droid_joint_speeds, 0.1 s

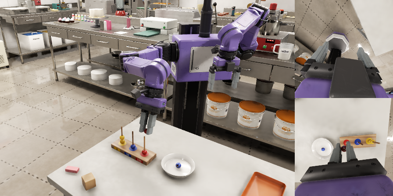R joints 93 49 97 66 -73 -109 -89, 657 -420 130, 25 -21 -95, -64 -77 0, 19. L joints 144 -10 45 71 8 -91 75, 482 -66 210, 0 0 -100, 0 -100 0, 94. Torso joints 639. Camera 1368 -521 595, -89 13 -43, 14 99 1

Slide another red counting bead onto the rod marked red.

[0.01, 0.02, -0.01, 0.02, 0.01, 0.00, 0.00, 0.86, 0.01, 0.00, 0.00, 0.01, 0.00, 0.00, 0.01, 0.00, 0.000]
